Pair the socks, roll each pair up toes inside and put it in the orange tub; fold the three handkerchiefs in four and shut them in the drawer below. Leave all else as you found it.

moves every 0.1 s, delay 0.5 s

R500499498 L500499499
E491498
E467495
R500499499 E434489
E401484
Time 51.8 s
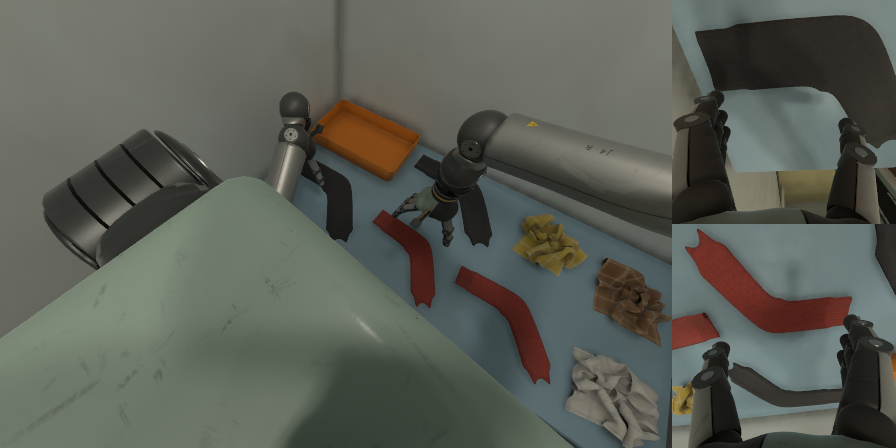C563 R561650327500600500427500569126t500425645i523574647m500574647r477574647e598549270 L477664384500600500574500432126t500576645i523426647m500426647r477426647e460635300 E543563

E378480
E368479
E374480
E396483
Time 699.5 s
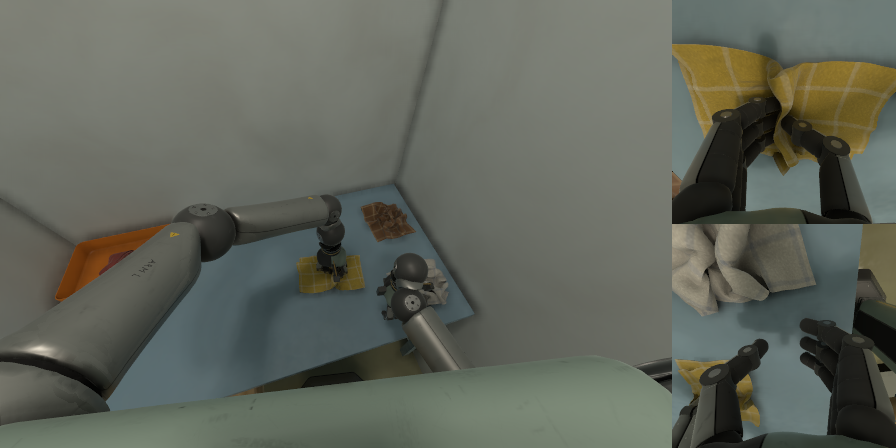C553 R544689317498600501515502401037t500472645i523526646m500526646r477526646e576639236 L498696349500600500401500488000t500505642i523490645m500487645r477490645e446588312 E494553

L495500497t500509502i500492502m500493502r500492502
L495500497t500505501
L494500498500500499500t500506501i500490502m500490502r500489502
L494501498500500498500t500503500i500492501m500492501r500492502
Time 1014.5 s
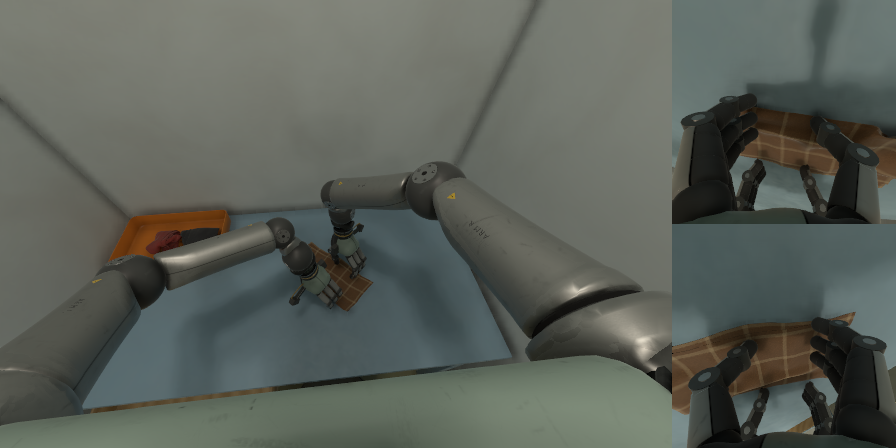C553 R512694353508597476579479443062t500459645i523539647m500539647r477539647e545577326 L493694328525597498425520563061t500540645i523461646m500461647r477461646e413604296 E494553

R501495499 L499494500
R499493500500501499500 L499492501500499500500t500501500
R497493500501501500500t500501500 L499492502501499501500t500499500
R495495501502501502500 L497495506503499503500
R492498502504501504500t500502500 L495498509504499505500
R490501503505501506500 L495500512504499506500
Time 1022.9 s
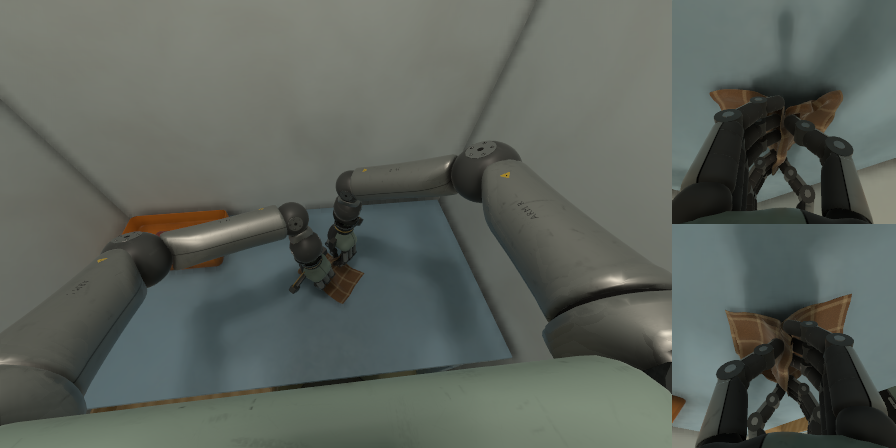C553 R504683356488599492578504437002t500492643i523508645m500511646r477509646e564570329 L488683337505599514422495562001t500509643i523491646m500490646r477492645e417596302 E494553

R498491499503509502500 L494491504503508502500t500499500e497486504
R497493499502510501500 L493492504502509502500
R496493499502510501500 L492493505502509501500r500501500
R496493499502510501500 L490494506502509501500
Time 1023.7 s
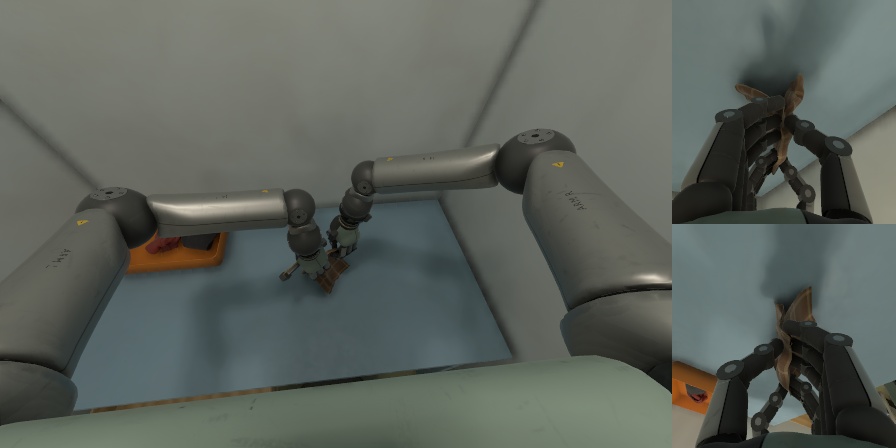C553 R503670356478598504561517423001t500491643i523508645m500510646r477509646e579564328 L484670341499597523435481574001t500509643i523492646m500490646r477491645e417578311 E494553

R493496500502510501500 L489496508502510501500i500501500
R493497501502510501500 L489496508503509501500
R494497501502510502500 L490497509503509502500t500498499r500501500
R494497500502510501500 L490497509502510502500i500501500m500503499
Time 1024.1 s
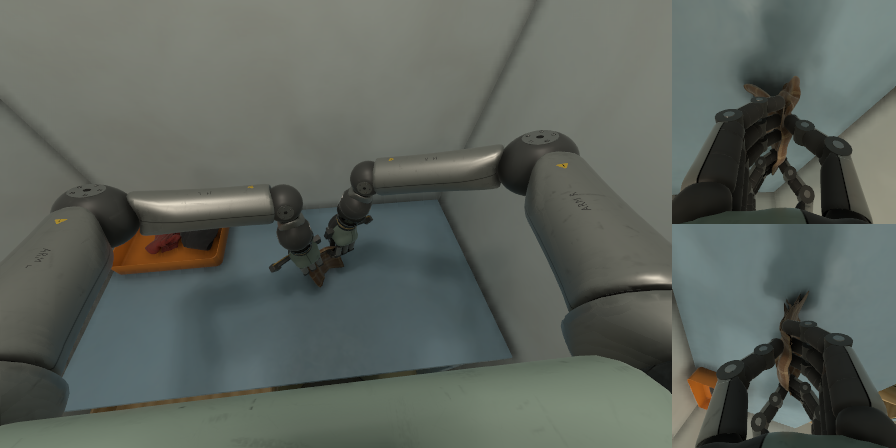C553 R501668357478597510550520416001t500491643i523508645m500510646r477509646e580564328 L480668344501597526446479581001t500509643i523492646m500490646r477492645e412575309 E494553

R494498500502511501500 L490498508502510501500
R493498500502510500500 L491498507502510500500
R493498500502510500500 L491498507502510500500
R492498500502511500500 L491498508502510499500
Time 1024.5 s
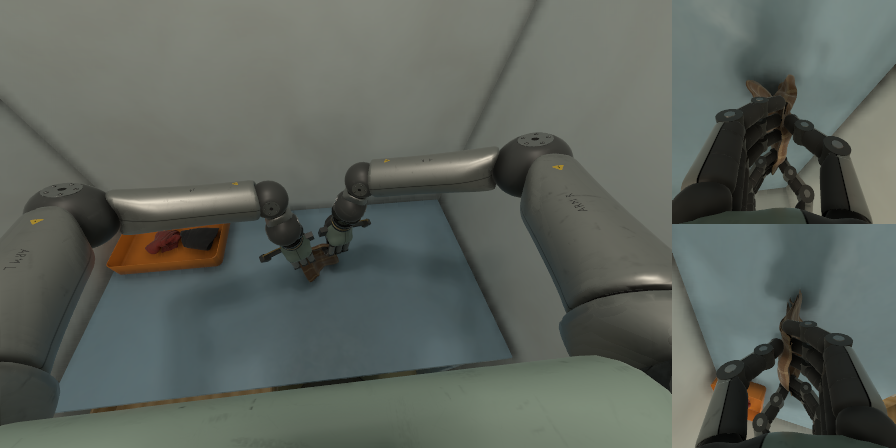C553 R498667357478596516535523409001t500491643i523508645m500510646r477509646e579565328 L476666348503596529459475588001t500509644i523492646m500490646r477492646e406573308 E494553

R493499500502511500500 L491498508502510499500
R492498500502510500500 L491498508502510500500
R493498500502510499500 L492499508502510500500
R492499501502511499500 L492499509502510500500
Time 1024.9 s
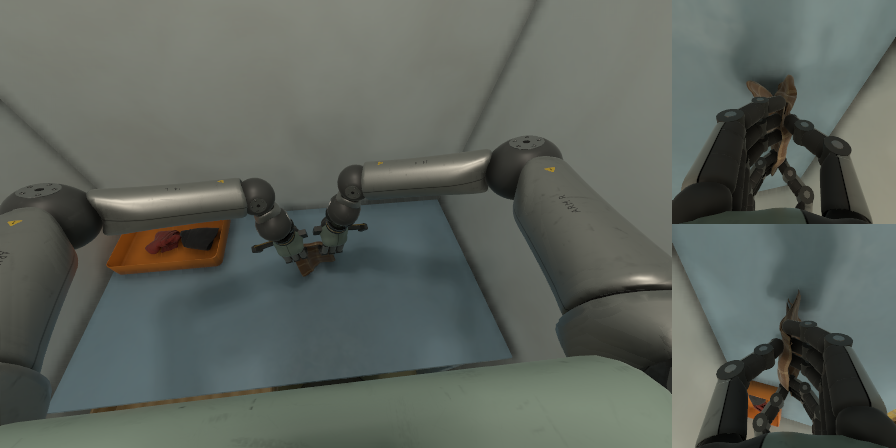C553 R495666358480595522520526406001t500491643i523508645m500510646r477509646e576567328 L471665352506595531473472592001t500509644i523492646m500490646r477493646e402571305 E494553

R492499501502511500500 L492499509502510499500
R492499500502510500500 L491498508502509499500
R492498500502510500500 L492498508502510500500
R491498500502511500500 L492498509502510500500
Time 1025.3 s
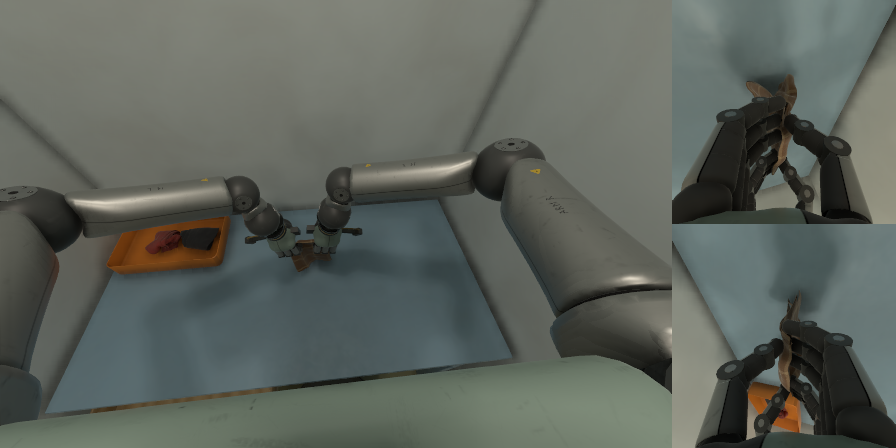C553 R492665359485595529503529404001t500491643i523508645m500510646r477509646e572568329 L467665356512594532489469594001t500509644i523493646m500490646r477493646e397570303 E494553

R490499501502511499500 L492499509502510500500
R490499501502511499500 L493499509502510500500e499495500
R491499500502510500500 L493499509501509499500
R493499500501508500500 L494498508501508499500
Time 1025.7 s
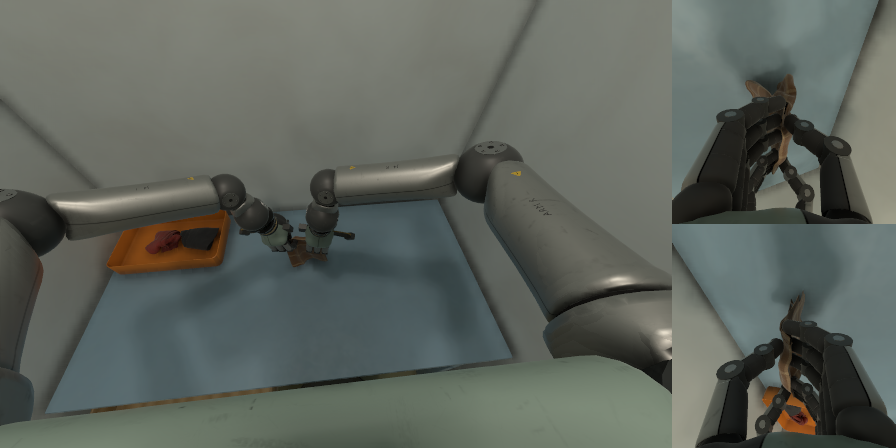C553 R488665360490594533488532406001t500491643i523508645m500510646r477509646e565570329 L464665360518593532503467594001t500509644i523493646m500490646r477493646e393569300 E494553

R495499500501507500500 L495499505501507500500
R496499500501505500500 L497499503501505500500
R498499500501503500500 L499499502501503500500
hold
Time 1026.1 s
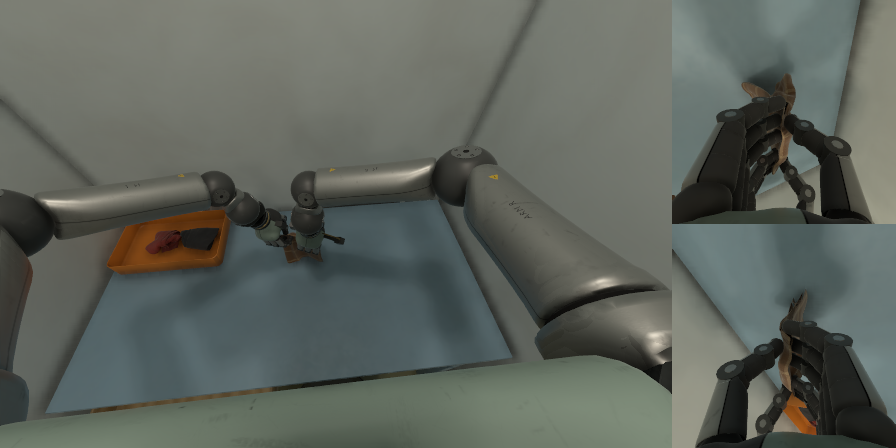C553 R484665360496593536474534410001t500491643i523508645m500510646r477509646e556571328 L460665364522592532516464592001t500509644i523493646m500490646r477493646e391567299 E494553

hold
R502499499
hold
hold
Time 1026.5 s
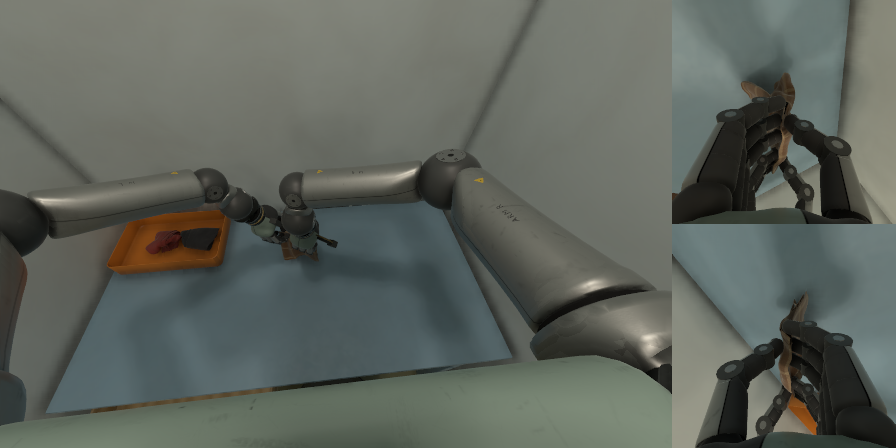C553 R481665361500592538465536413001t500491643i523508645m500510646r477509646e550573328 L458665367526592530525463589001t500509644i523493646m500490646r477493646e390566298 E494553

hold
hold
hold
hold
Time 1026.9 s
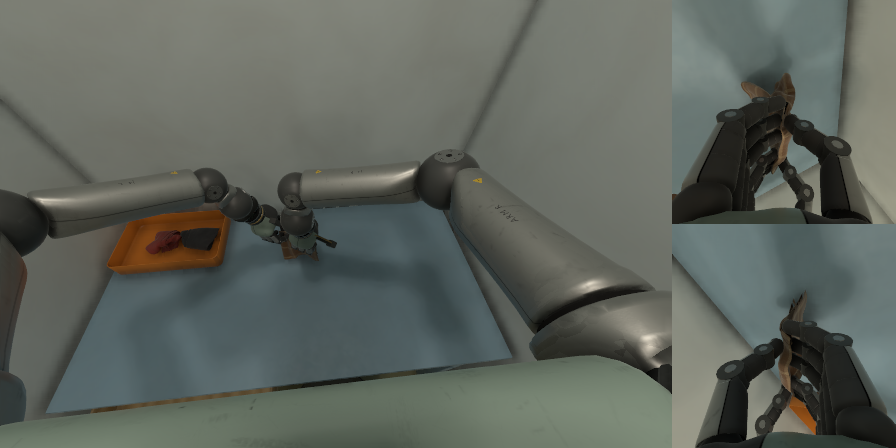C553 R481665361500592538464536414001t500491643i523508645m500510646r477509646e549573327 L458665368527591531526463589001t500509644i523493646m500490646r477493646e390566298 E494553

hold
hold
hold
B498500500
B489500500
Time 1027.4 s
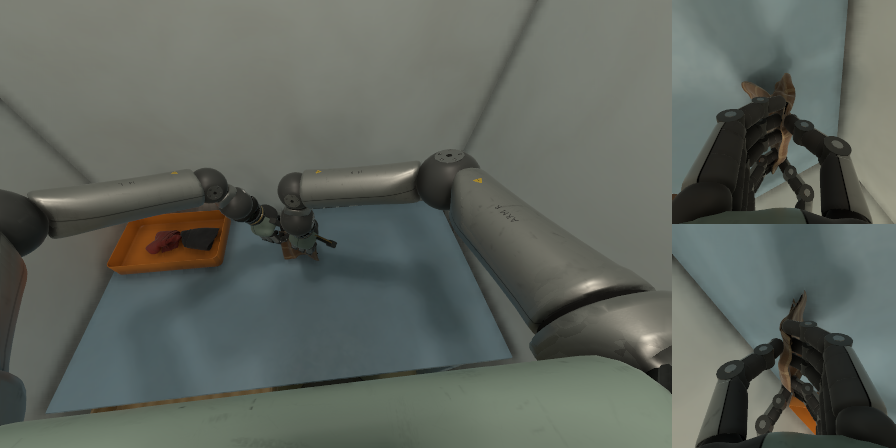C553 R481665361500592539464536414001t500491643i523508645m500510646r477509646e549573327 L458665368527591531526463589001t500509644i523493646m500490646r477493646e390566298 E494553

B475500500
B461500500
B450500500
B444500500
B443500500
B447500500
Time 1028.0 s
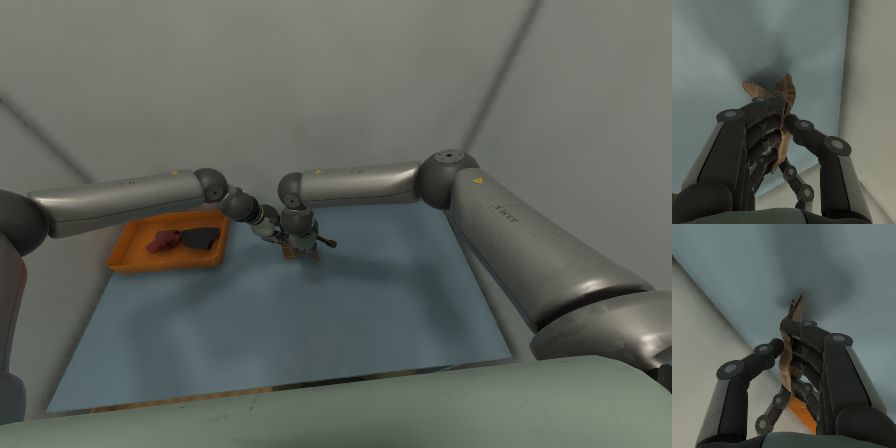C553 R481666360500592538464536414001t500491643i523508645m500510646r477509646e549572326 L458665367527592530526463589001t500509644i523493646m500490646r477493646e390566297 E494553

B456500500
B469500500
B485500500
B495502505
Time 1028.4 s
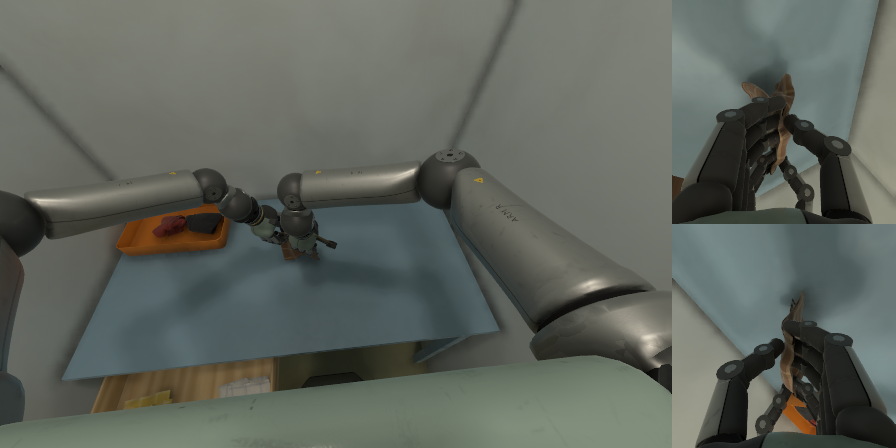C553 R481665360500592539464536414001t500491643i523508645m500510646r477509646e550572327 L458664367527591531526462589001t500509644i523493646m500490646r477493646e389566298 E494553

B493507516
B484514531
B475520546
B468525557
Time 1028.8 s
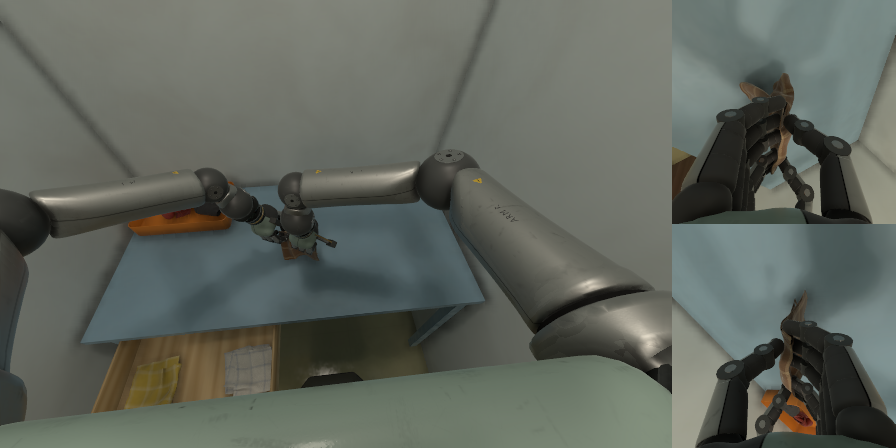C553 R481665362500592539464536414001t500491643i523508645m500510646r477509646e549573330 L458664369527591531526462589001t500509644i523493646m500490646r477493646e390567301 E494553

B463528565
B461529569
B462528570
B465526565
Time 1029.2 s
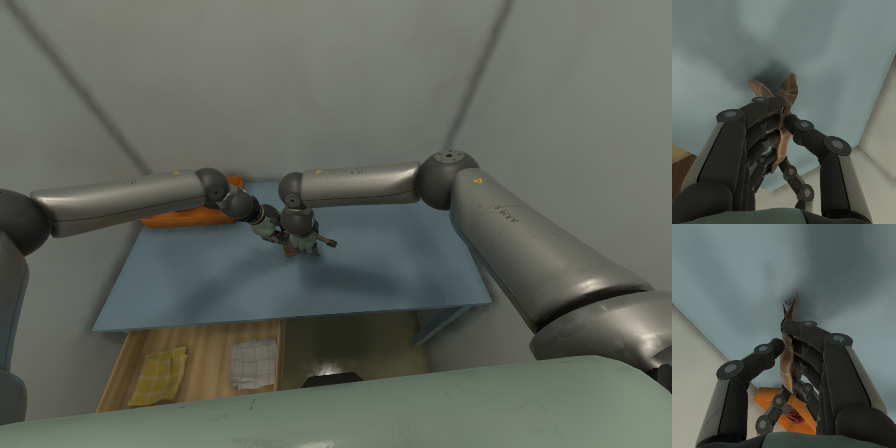C554 R480666359500593538464535414001t500491643i523508645m500510646r477509646e547572324 L457666366526592530527464589001t500509644i523493646m500490646r477493646e388566295 E494553

B470523556
B475519546
B483514533
B491507517
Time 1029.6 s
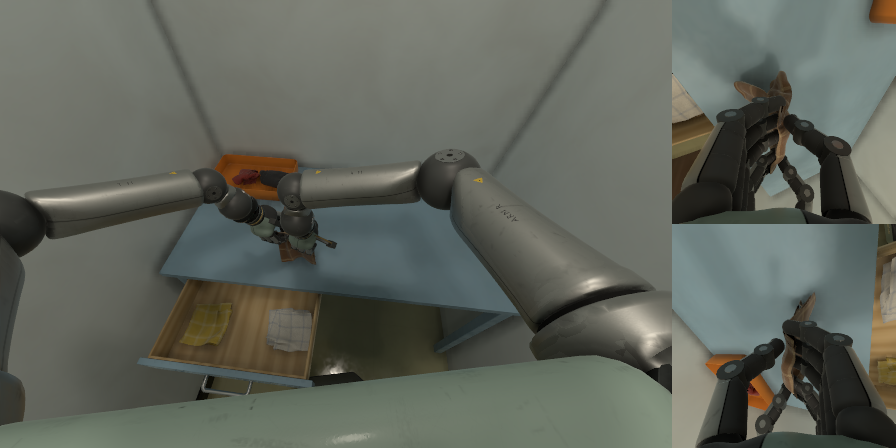C553 R481665360500592539464536414001t500491643i523508645m500510646r477509646e546573327 L458664367527591531526462589001t500509644i523493646m500490646r477493646e387566293 E494553

hold
hold
hold
hold
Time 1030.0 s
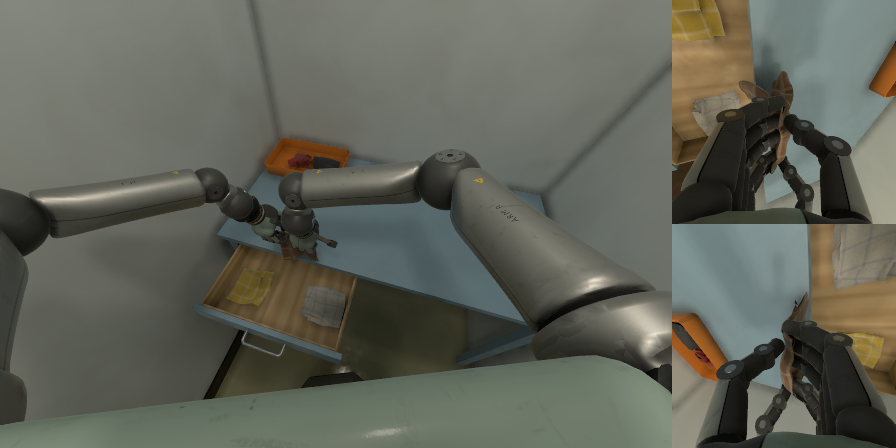C553 R482665361501592539464536414001t500491643i523508645m500510646r477509646e551573328 L459665368527591531526462589001t500509644i523493646m500490646r477493646e391566299 E494553

hold
hold
hold
L502500500
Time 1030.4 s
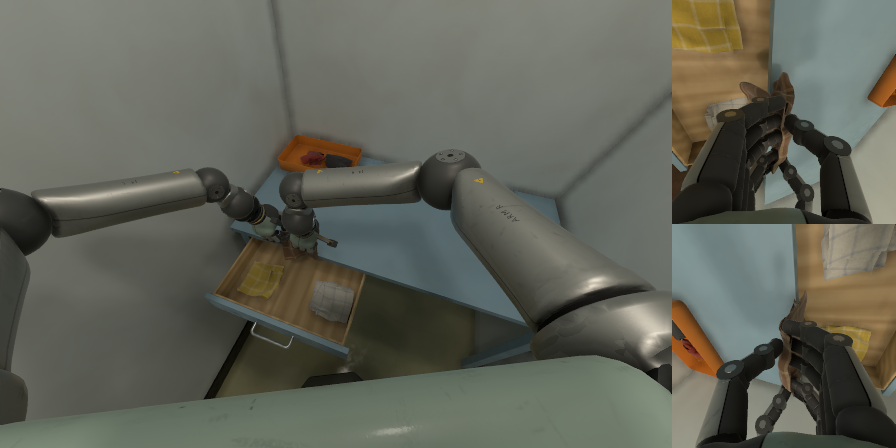C553 R482665361500592538464536414001t500491643i523508645m500510646r477509646e550573328 L458665368527591530526463589001t500509644i523493646m500490646r477493646e391567299 E494553

hold
hold
hold
hold
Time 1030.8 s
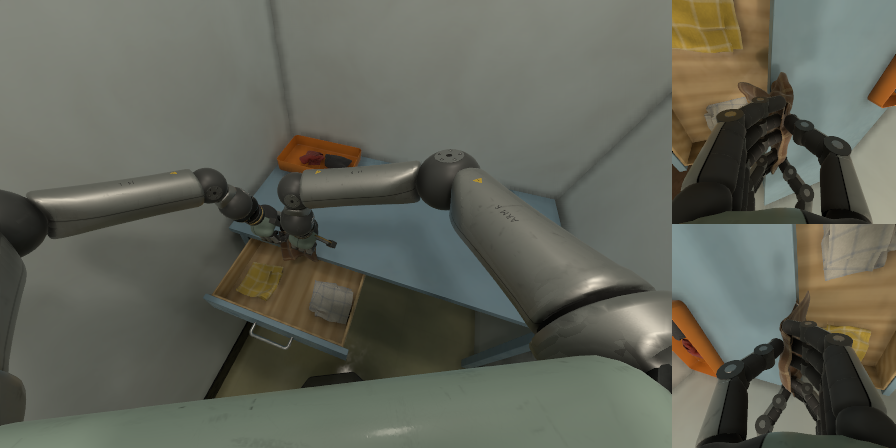C553 R481665361500592539464536414001t500491643i523508645m500510646r477509646e550573328 L458665368527591531526463589001t500509644i523493646m500490646r477493646e390566298 E494553

hold
hold
R501499499
hold
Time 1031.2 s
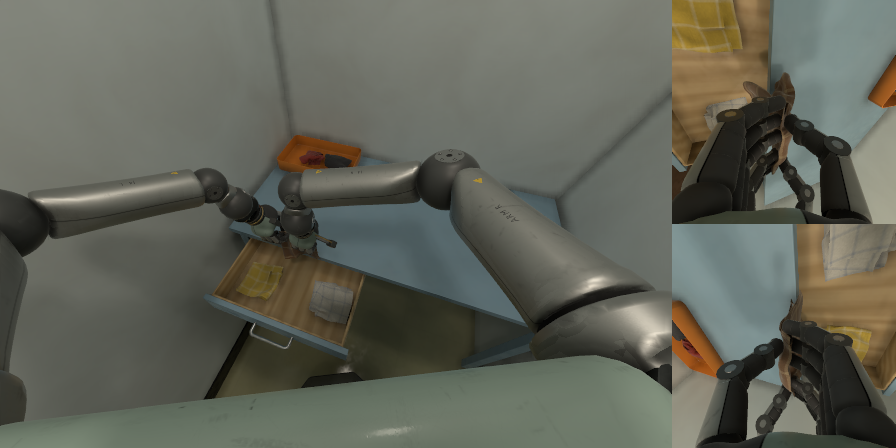C553 R481665361500592538464536414001t500491643i523508645m500510646r477509646e549573327 L458665368527591530526463589001t500509644i523493646m500490646r477493646e390566298 E494553

hold
hold
R501499495 L501499495
R502499491499500500500 L501499490
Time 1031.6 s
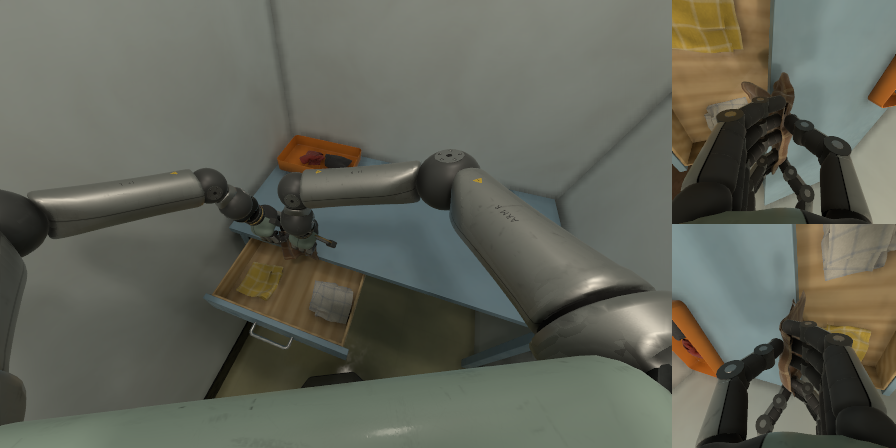C553 R481665361500592539464536414001t500491643i523508645m500510646r477509646e549573328 L458665368527591531526463589001t500509644i523493646m500490646r477493646e390566298 E494553

R502500487 L502500486
R502502485499500500500e498498500 L502501485
R501504485499500500500e494496500 L500503485
R499505487499500500500e493496500 L499505486
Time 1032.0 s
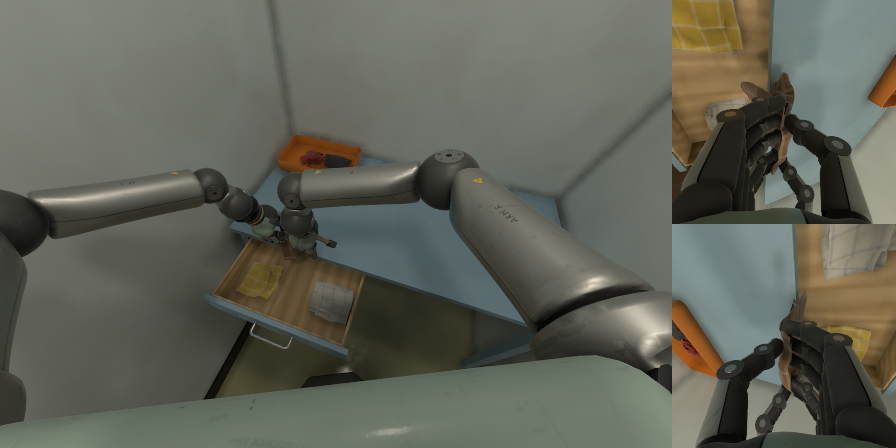C553 R481665361500592538464536414001t500491643i523508645m500510646r477509646e549573327 L458665368527591531526463589001t500509644i523493646m500490646r477493646e390566298 E494553

R498509488 L498510487
R498514489500500499500 L497514490501500500500
R499517492501500499500 L498516493502499499500
R499517496502501499500 L500516495502499499500
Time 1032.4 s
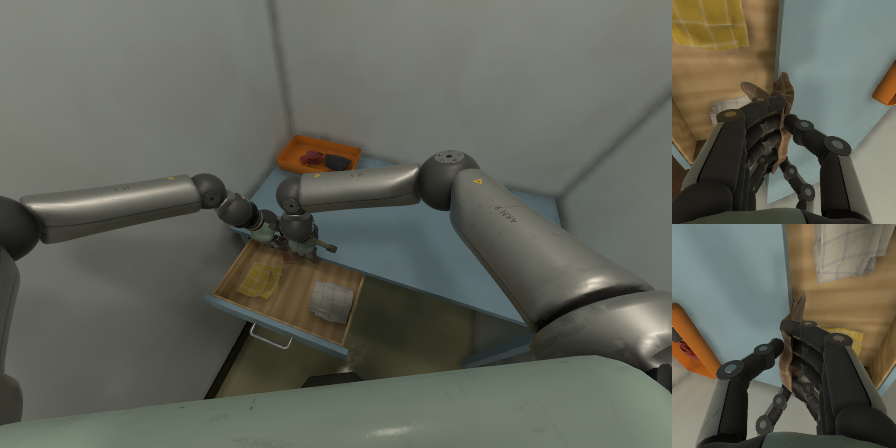C553 R481666357500593538464535414001t500491643i523508645m500510646r477509646e549573327 L458665364527591531526463589001t500509644i523493646m500490646r477493646e388567296 E494553

R500517498504501499500 L500517498503500499500
R502517500505500499500 L501517500504500499500
R503517501504500499500 L502517501504499499500
R502516502504501499500 L503516502505499498500
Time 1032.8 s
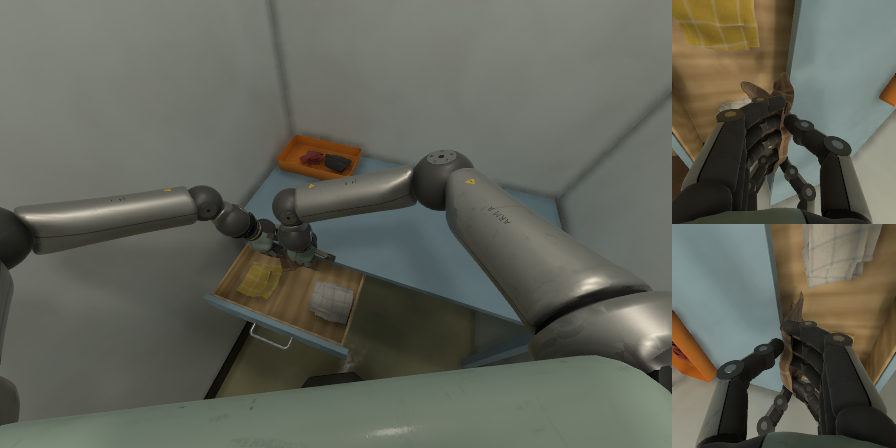C553 R480670351501593537464534413001t500491643i523508645m500510646r477509646e546573327 L457670358527591531526462589001t500509644i523493646m500490646r477493646e385569294 E494553

R502516504506501499500 L503516503506499498500
R503515505506501498500e493515493 L502515505506499498500
R503514506506501498500 L503514507506499498500
R504514507506500498500r500499500 L505515508507499498500
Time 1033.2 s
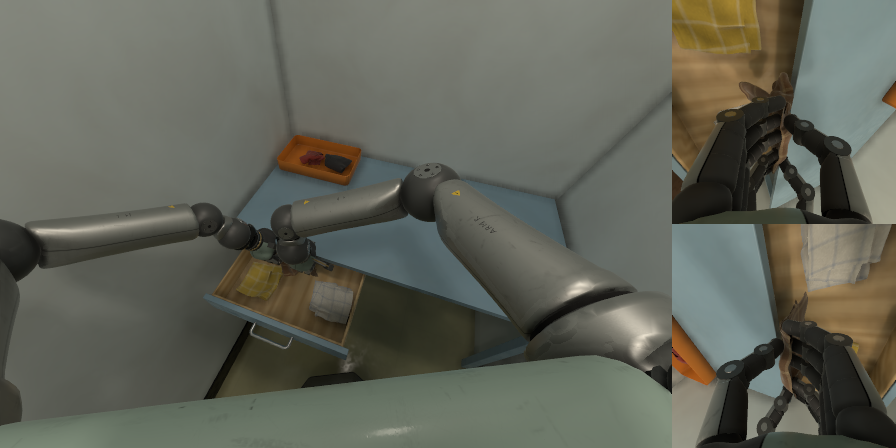C553 R480678351503591541464539415001t500491643i523508645m500510646r477509646e543578325 L456678357528589535525458587001t500509644i523493646m500490646r477493646e385574292 E494553

R505514508507500498500 L505515508507499498500
R505514508507501498500 L504514507506499497500t500497499i500501500r500501500
R503512507506501498500 L504511507506499497500t500498499
R503511506505501498500 L504510505506499498500
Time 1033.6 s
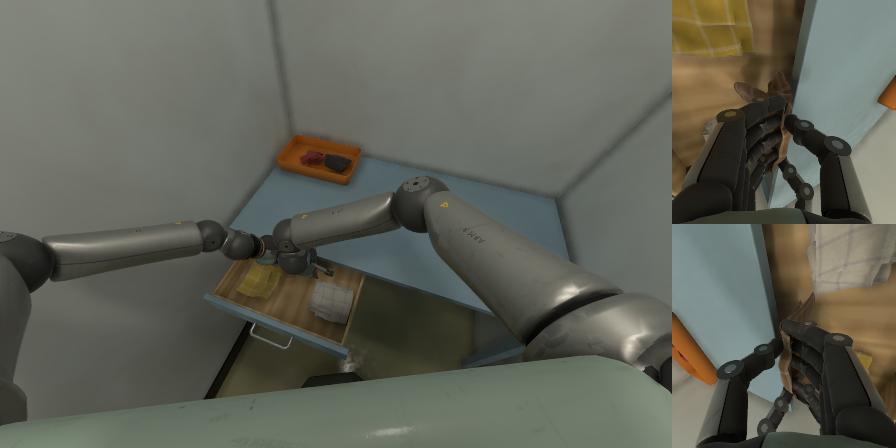C553 R481685353506588548464547419001t500491643i523508645m500510646r477509646e540583323 L457685359530586542522451584001t500509644i523493646m500490646r477493646e386580290 E494553

R503508504504500499500 L503508504504499499500
R502505502503500499500 L502505503503499499500e506504503
R502502501 Le504501503
L501500499
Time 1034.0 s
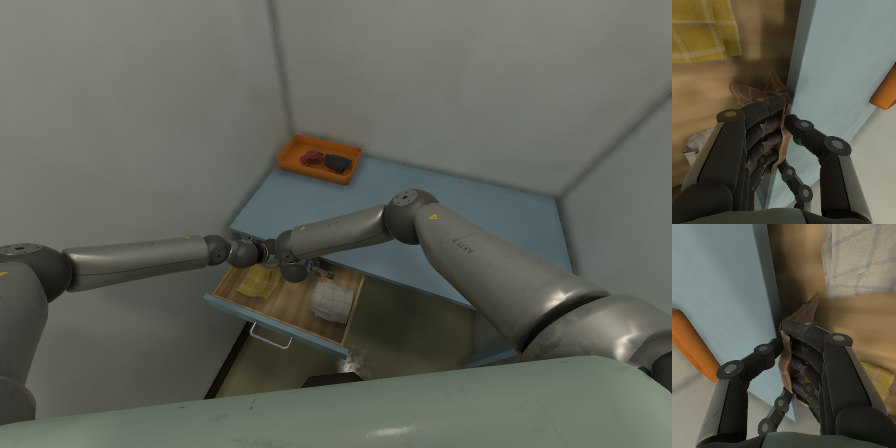C553 R482692357509582556465555424001t500491644i523508645m500510646r477508646e537588320 L459692363532580550519442579001t500509644i523493646m500490646r477493646e388587289 E494553

hold
hold
hold
hold
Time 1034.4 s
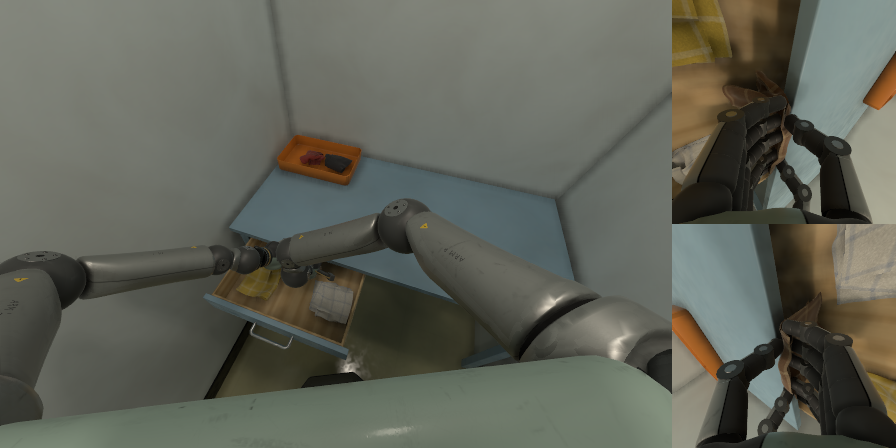C553 R483696359512578561466561428001t500491644i523508645m500510646r477508646e534591317 L460695366533576556517437576001t500509644i523493646m500490646r477494646e390590289 E494553

hold
hold
hold
R501502499 L501502499
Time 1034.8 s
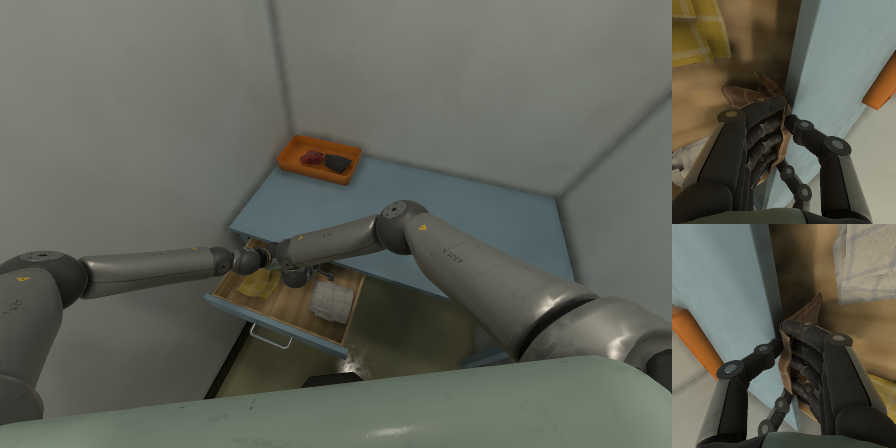C553 R483696359512578561466561428001t500491644i523508645m500510646r477508646e534591317 L460696366534576556517436575001t500509644i523493646m500490646r477494646e390591289 E494553

R500505498 L501505499
R500507496 L500507497500500501500
R499506494500500501500 L498506495
R497505490499500501500 L497505491499500501500
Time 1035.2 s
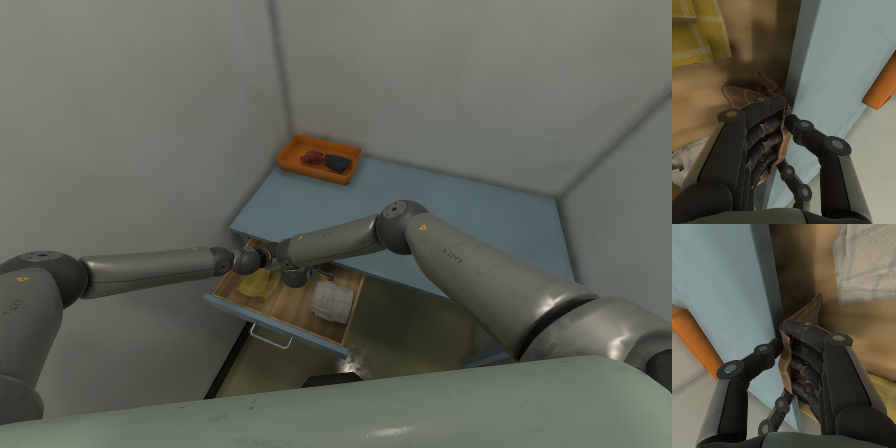C553 R483696359512578561466561428001t500491644i523508645m500510646r477508646e534591317 L460696366533576556516437575001t500509644i523493646m500490646r477494646e390591289 E494553

R496504486 L496503487
R496503485498500501500 L495503485498500501500
R497503486497499501500 L496503485497501501500
R497504487497499501500 L497503487497501501500
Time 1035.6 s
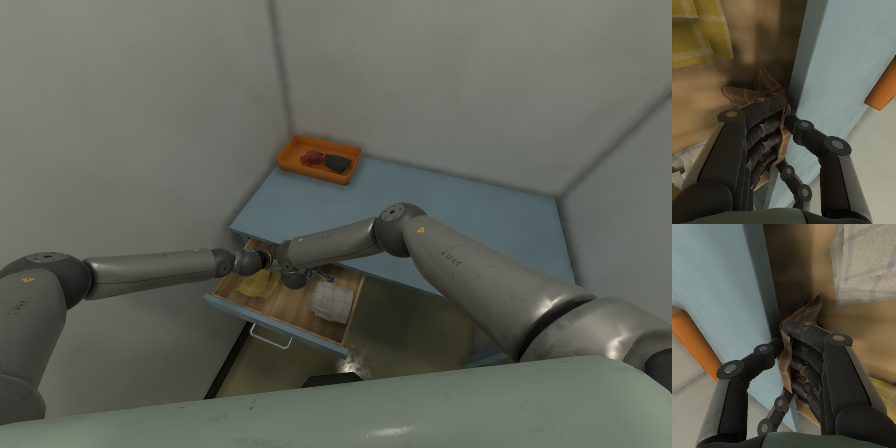C553 R483698359512578561466561428001t500491644i523508645m500510646r477508646e533593316 L460698366533576556517437576001t500509644i523493646m500490646r477494646e391592289 E494553

R497504487497500501500 L496504487497500501500
R496504487498500501500 L497505487498500501500
R496505487498500501500 L497505488498501501500
R497507488497500501500 L496506488497501501500
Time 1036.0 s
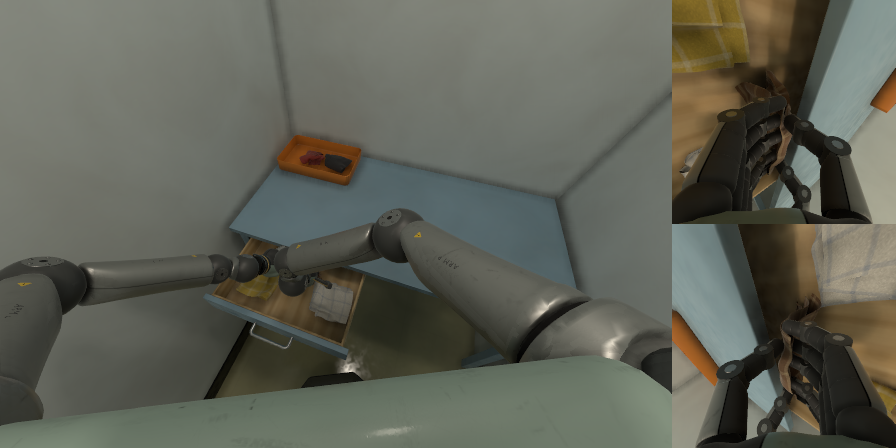C553 R481701354511580559465559427001t500491644i523508645m500510646r477508646e532594315 L458700361532577555518438577001t500509644i523493646m500490646r477494646e389592287 E494553

R498508489497499501500 L497508489497500501500
R497508489498499502500 L497509489498500501500
R497508490498500502500e501510494 L497509490498501501500
R497509490498500501500e502510493 L497509491498501501500
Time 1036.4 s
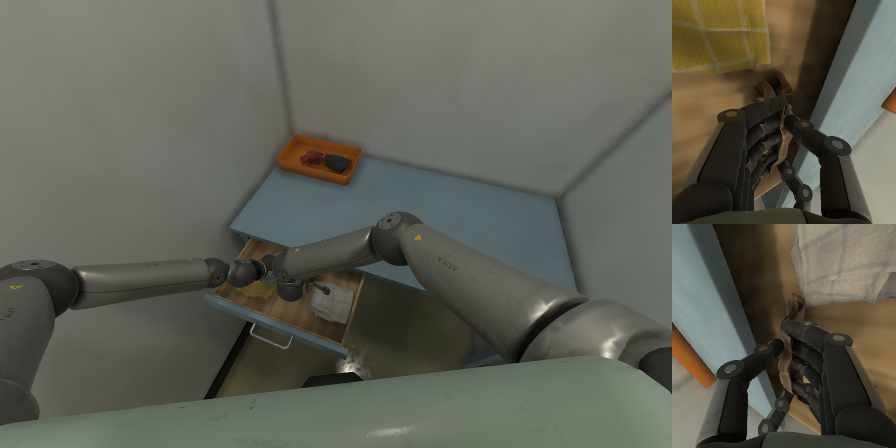C553 R479703349510582556465556425001t500491644i523508645m500510646r477508646e532596314 L456702355532580551519442579001t500509644i523493646m500490646r477494646e388592286 E494553

R498510490 L498509490498500501500
R498510491498499501500 L498510490498500501500
R498510491 L498510491
R499510492499500501500 L498510492499500501500
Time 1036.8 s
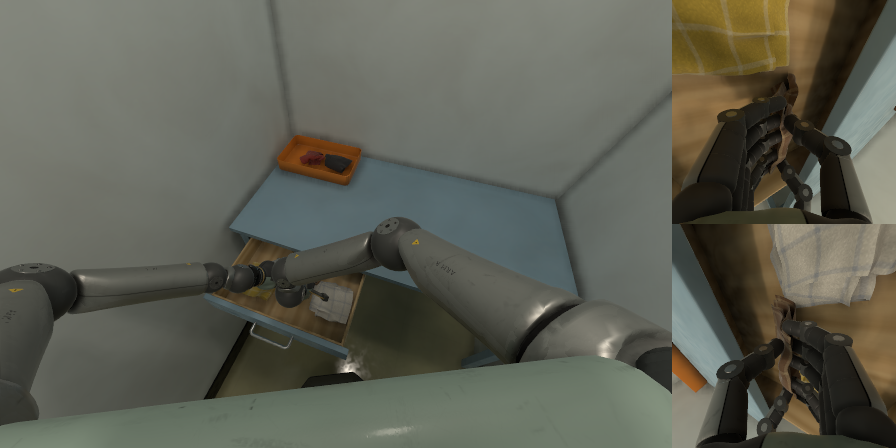C553 R477707344508584553465552422001t500491644i523508645m500510646r477508646e532598312 L454706351531582548520445581001t500509644i523493646m500490646r477494646e387593285 E494553

R498510491499500501500 L498510491498500501500
R498510491e497509492 L498510491
R497510492499500501500e500511491 L498510491
R498509492e500509492 L498509492
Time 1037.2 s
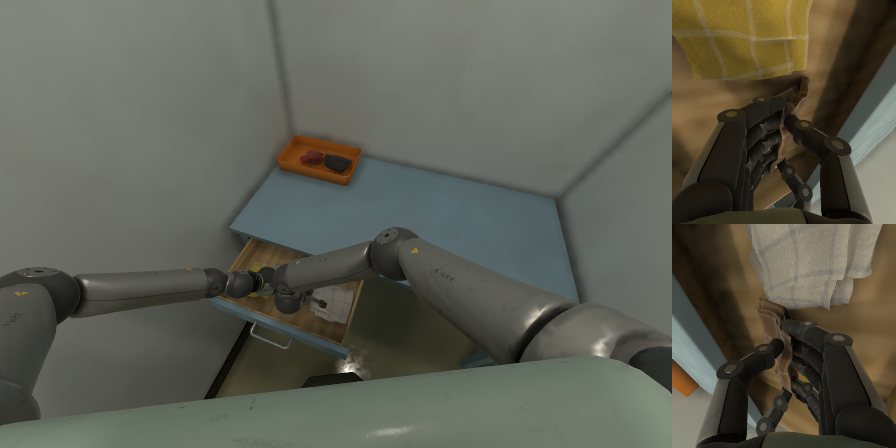C553 R476711340507586551465550421001t500491644i523508645m500510646r477508646e532602310 L453710347530584545521448583001t500509644i523493646m500490646r477494646e388594284 E494553

R499507493499500500500e497506494 L499507493499500500500
R499505494 L499506494
R500503496 L499504496
R500501498
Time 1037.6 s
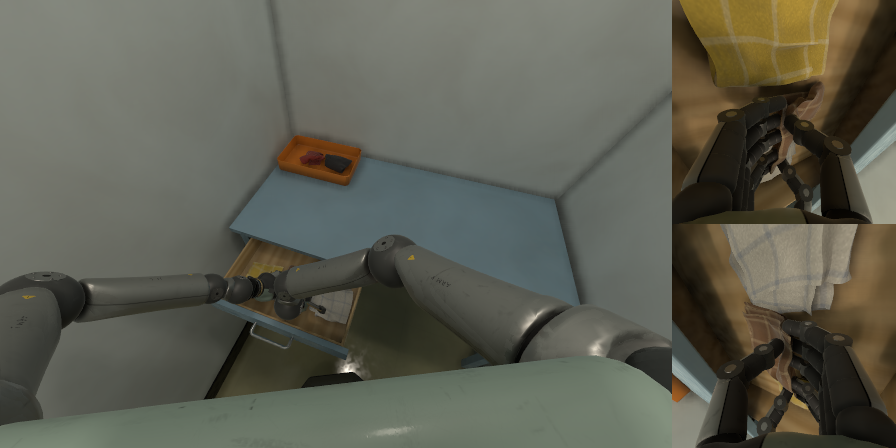C553 R475717336506587549464548420001t500491644i523508645m500510646r477508646e531605307 L451716343530585543522450584001t500509644i523493646m500490646r477494646e389597283 E494553

hold
R501499499
hold
hold
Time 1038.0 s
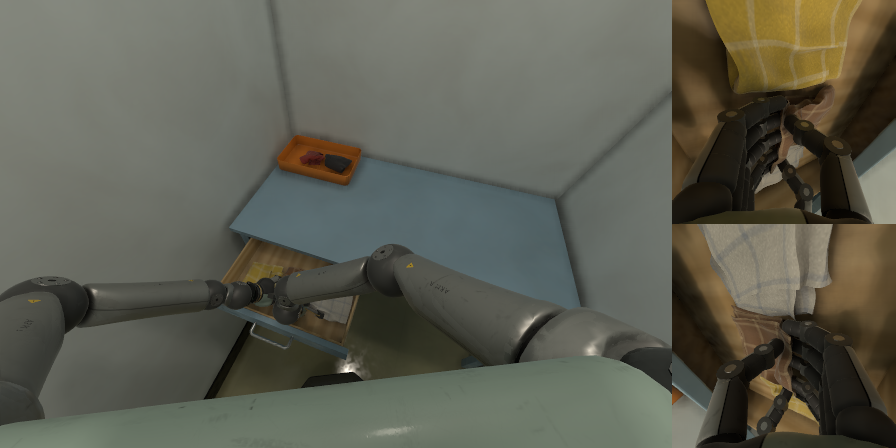C553 R473720334506588548464546419001t500491644i523508645m500510646r477508646e530608304 L450720340530586542522451584001t500509644i523493646m500490646r477494646e389598282 E494553

R501499500t500501500i500501501 L501499500501501500500t500499500i500499500m500502499r500499500
R502499501500499500500t500497501i500503501m500500499r500503500 L501499501500501501500t500502501i500497501m500500499r500497501
R502499501497499501500t500494501i500505501m500502500r500505501 L501499501496501502500t500506501i500494501m500497500r500494501
R501500501493499503500t500495501i500503500r500504500 L502499501493501503500t500504501i500496500m500498500r500496501
R501500500490499504500t500493501i500505501m500505501r500505501 L502500500490502504500t500507501i500494500m500495501r500494500
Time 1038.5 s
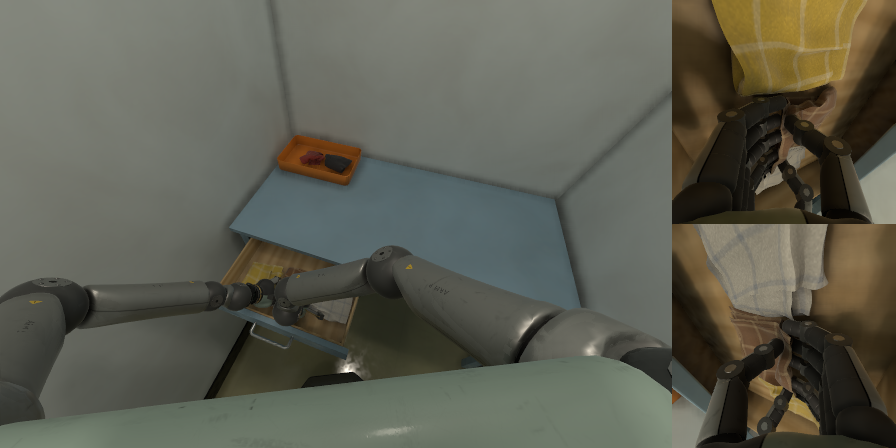C553 R473721333506588548464546419001t500491644i523508645m500510646r477508646e530608304 L450720340530586542522451584001t500509644i523493646m500490646r477494646e389599282 E494553

R501500498489499504500t500497500i500502500m500502500r500502500 L501499499489502504500t500502500i500498500m500498500r500498500
R501500498490498504500t500495500i500505500m500505500r500505500 L500499498489502504500t500505500i500495500m500496500r500495500
R500499497490498504500t500499500i500502500m500501500r500502500 L500500497489502504500t500502500i500499500m500499500r500498500
R500499496490499503500t500496500i500505500m500504500r500505500 L500499497489501504500t500505500i500495500m500495500r500495500
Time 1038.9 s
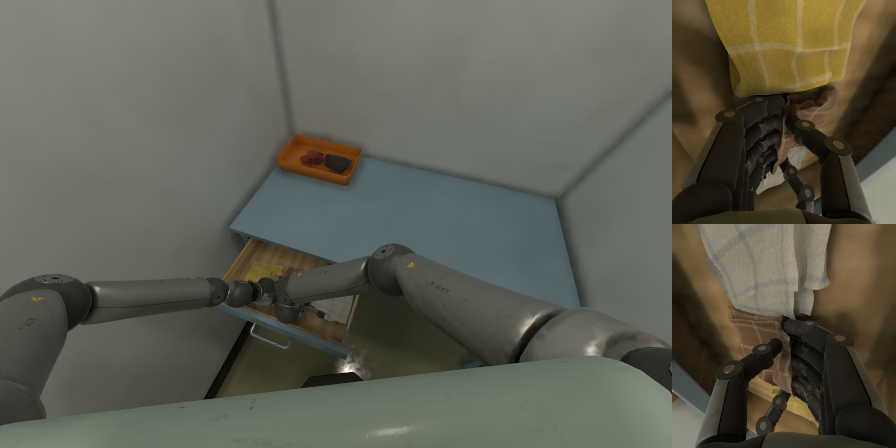C553 R474721334505589546465545418004t500489644i523510646m500511646r477510646e531608305 L450720341529587540524453585002t500510644i523491646m500490646r477491646e390598283 E494553

R500500496491499503500t500498500i500502500m500502500r500502500 L500499496490501504500t500502500i500498500m500498500r500498500
R499500496491499503500t500495500i500505500m500505500r500505500 L500500495491502504500t500505500i500495500m500495500r500495500
R499500495492499503500t500498500i500501500m500502500r500501500 L500500494491502504500t500502500i500498500m500498500r500498500
R499500494493499503500t500495500i500504500m500504500r500504500 L499500494492501503500t500505500i500496500m500495500r500495500
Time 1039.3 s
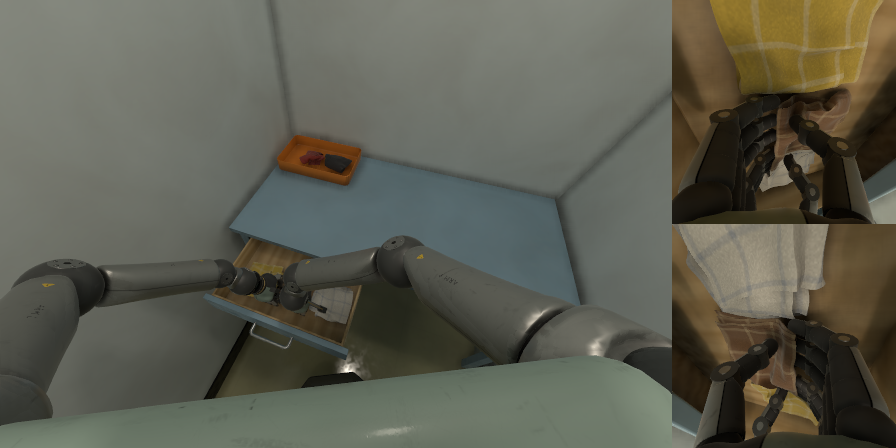C553 R473721333498595531464528411014t500483645i523515646m500515646r477515646e535606308 L450721340524594523529470591012t500516645i523486646m500486646r477486646e394596289 E494553

R499500493494499503500t500498500i500502500m500502500r500501500 L498500493494501503500t500502500i500499500m500498500r500498500
R499499492495499502500t500495500i500505500m500505500r500505500 L498500492495501502500t500505500i500496500m500495500r500496500
R498499491496499501500t500494500i500506500m500506500r500506500 L498499491496501502500t500506500i500494500m500494500r500494500
R499496493 L499496493
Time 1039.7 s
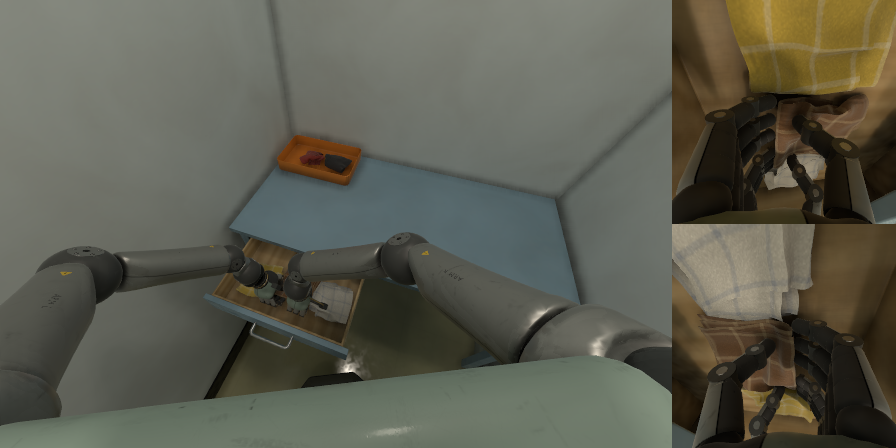C553 R473722331494598518465515408019t500481645i523518646m500518646r477518646e537605309 L449721338520597510532484593018t500519645i523483646m500483646r477483646e399595294 E494553

R500491496 L500491496
R501485499 L500485499
R501480499 L501480500
R502475500 L501475500e491483503
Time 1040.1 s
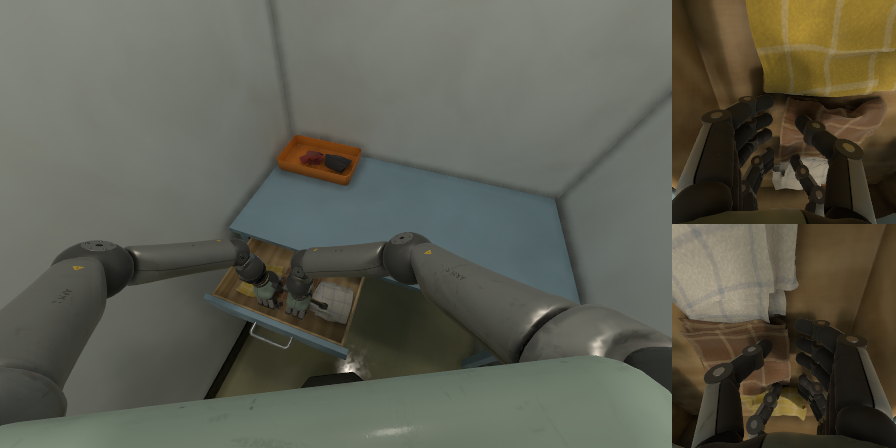C553 R471722328490599508466504406028t500477645i523522646m500522646r477522646e538606309 L448721335516599499534495594027t500523645i523479646m500478646r477478646e403595297 E494553

R504471499 L499471501
R506468499 L497468502
R508467498 L496466502
R509468497e513484512 L494467503
